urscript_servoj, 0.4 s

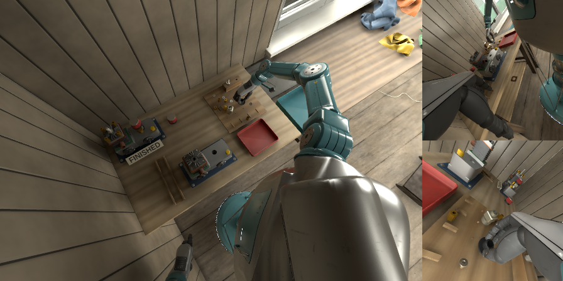R joints 13 73 -47 53 151 -50 -106, 328 -579 40, 3 3 -100, 76 64 4, 17, tips 13 29 124, 24 61 125, 6 62 125. L joints -5 22 1 139 56 -99 -39, 280 183 173, 0 0 -100, -34 94 0, 64, tips 15 7 124, 15 -100 125, 7 -44 75. Torso joints 405. Base. Camera 234 21 993, 16 -31 -94, -92 -38 -3
servoj([0.2296, 1.2778, -0.8160, 0.9230, 2.6278, -0.8758, -1.8531]) # right
rq_move(209) # right
set_thumb([0.013, 0.029, 0.124]) # right
set_index([0.024, 0.061, 0.125]) # right
set_middle([0.006, 0.062, 0.125]) # right
servoj([-0.0898, 0.3903, 0.0129, 2.4177, 0.9712, -1.7280, -0.6757]) # left
rq_move(84) # left
set_thumb([0.015, 0.007, 0.124]) # left
set_index([0.015, -0.100, 0.125]) # left
set_middle([0.007, -0.044, 0.075]) # left
set_torso([0.405])
set_base([0.000, 0.000, 0.0000])

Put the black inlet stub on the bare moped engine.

servoj([0.0141, 1.4393, -0.6433, 1.2003, 2.6543, -0.7717, -1.7770]) # right
rq_move(254) # right
set_thumb([0.018, 0.046, 0.119]) # right
set_index([0.022, 0.050, 0.123]) # right
set_middle([0.006, 0.055, 0.123]) # right
servoj([-0.0922, 0.3903, 0.0134, 2.4142, 0.9707, -1.7248, -0.6798]) # left
rq_move(83) # left
set_index([0.015, -0.101, 0.125]) # left
set_torso([0.406])
set_base([0.000, 0.000, -0.0003])
